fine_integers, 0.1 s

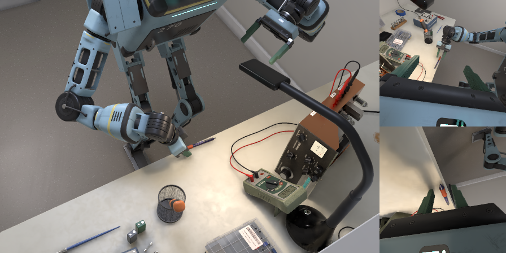R 457 -177 17, 4 51 -86, -100 8 0, 43. L 412 86 328, 16 -86 -49, -99 -17 -3, 110. Camera 1102 -701 1259, -46 38 -80, 52 85 10
45675,-17676,1658,-18350,19836,5097,4261,41205,8628,32775,17250,-14853,10406,11000

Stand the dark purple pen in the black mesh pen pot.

45674,-17659,1659,-18347,19832,5102,261,41209,8630,32770,17251,-14852,10406,11000
